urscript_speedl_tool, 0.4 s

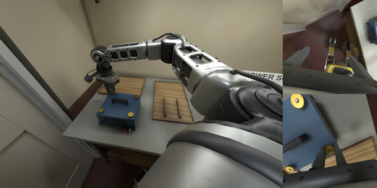R -170 352 405, 0 100 0, -90 0 44, 25. L -305 87 -35, 0 100 0, 74 0 67, 110. Base. Head -42 42. Camera 453, 0 67 75, 100 0 0

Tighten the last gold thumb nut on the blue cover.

speedl(in_tool([0.000, -0.001, 0.001, 0.02, -0.01, 2.23]), a=5) # right
rq_move(255) # right
speedl(in_tool([0.000, 0.000, 0.000, 0.00, 0.00, 0.00]), a=5) # left
rq_move(0) # left
set_base([0.000, 0.000, 0.000])
set_head([0.00, 0.00])
